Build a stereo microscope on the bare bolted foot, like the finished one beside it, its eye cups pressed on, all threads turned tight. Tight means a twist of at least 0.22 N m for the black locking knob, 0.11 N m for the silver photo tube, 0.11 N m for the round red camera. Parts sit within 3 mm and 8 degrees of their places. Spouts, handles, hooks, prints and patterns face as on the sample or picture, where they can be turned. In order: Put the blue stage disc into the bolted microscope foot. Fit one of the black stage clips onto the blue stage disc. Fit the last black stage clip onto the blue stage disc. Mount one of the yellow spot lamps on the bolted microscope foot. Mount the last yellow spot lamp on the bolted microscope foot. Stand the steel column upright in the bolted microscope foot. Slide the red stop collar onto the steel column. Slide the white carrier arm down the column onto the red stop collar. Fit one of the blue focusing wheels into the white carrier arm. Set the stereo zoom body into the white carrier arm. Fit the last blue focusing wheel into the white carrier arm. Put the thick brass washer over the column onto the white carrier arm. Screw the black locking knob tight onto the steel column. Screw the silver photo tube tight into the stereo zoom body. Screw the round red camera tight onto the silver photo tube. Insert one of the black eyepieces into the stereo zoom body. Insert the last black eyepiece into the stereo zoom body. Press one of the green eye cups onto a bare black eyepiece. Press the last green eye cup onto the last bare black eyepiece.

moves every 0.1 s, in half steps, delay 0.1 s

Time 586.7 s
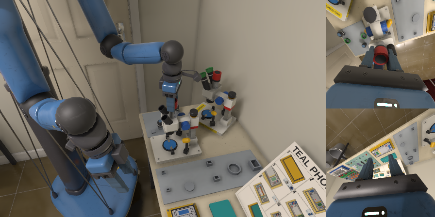C541 R474629326532595496513500599044e402607377 L506640413502600501460502408037e444598462

hold
hold
L501498501500500500510
L501498501500500500507
hold
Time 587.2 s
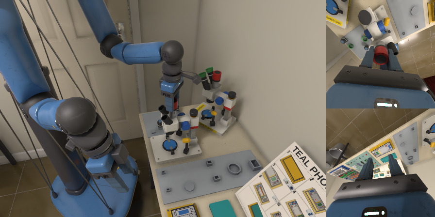C541 R474629326532595496513500599044e402607377 L506640413502600501456502410039e444598462

hold
L499500501500492500500
L497500500499458499500
L499500499499422499500
L500500500499404499500
